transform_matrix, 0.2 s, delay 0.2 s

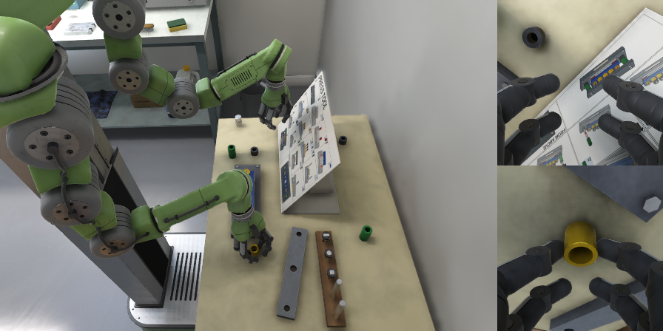R 383 -159 33, 20 -28 -94, 82 57 0, 22, tips 19 -18 148, 18 20 148, -18 15 147, -18 -16 147. L 451 278 150, 0 0 -100, 75 66 0, 33, tips 19 25 147, 18 -24 146, -18 -24 147, -18 24 146. Base. Camera 413 -567 927, -5 64 -77, 100 2 -5
right matrix: -0.539 0.819 0.197 0.383 0.770 0.574 -0.278 -0.159 -0.341 0.002 -0.940 0.033; gripper: 0.022; thumb: 0.019 -0.018 0.148; index: 0.018 0.020 0.148; middle: -0.018 0.015 0.147; ring: -0.018 -0.016 0.147
left matrix: -0.660 0.752 0.000 0.451 0.752 0.660 0.001 0.278 0.001 0.001 -1.000 0.150; gripper: 0.033; thumb: 0.019 0.025 0.147; index: 0.018 -0.024 0.146; middle: -0.018 -0.024 0.147; ring: -0.018 0.024 0.146
base: 0.000 0.000 0.000

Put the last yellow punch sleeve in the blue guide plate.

right matrix: -0.539 0.819 0.196 0.383 0.770 0.573 -0.279 -0.159 -0.341 0.001 -0.940 0.038; gripper: 0.006; thumb: 0.019 0.002 0.137; index: 0.018 -0.009 0.132; middle: -0.018 -0.008 0.133; ring: -0.018 0.007 0.134
left matrix: -0.660 0.752 0.000 0.451 0.752 0.660 0.001 0.278 0.001 0.000 -1.000 0.150; middle: -0.018 -0.024 0.146
